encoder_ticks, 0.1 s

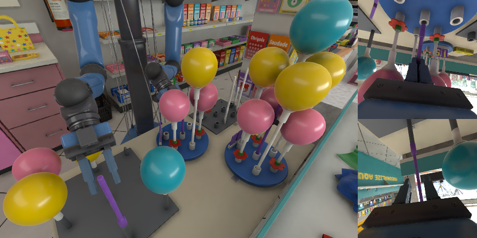R joints 3 36 75 13 -56 -15, 815 -217 998, 83 14 -54, -17 99 0, 34. L joints -35 3 111 -45 -78 50, 550 75 922, 78 30 -55, -36 93 0, 9. Torso joints 646. Base. Camera 1042 -146 1314, -73 30 -62, 37 93 1
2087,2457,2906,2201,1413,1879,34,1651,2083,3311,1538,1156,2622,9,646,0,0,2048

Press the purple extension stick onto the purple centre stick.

2086,2456,2907,2200,1414,1880,34,1651,2082,3311,1537,1156,2622,0,646,0,0,2048
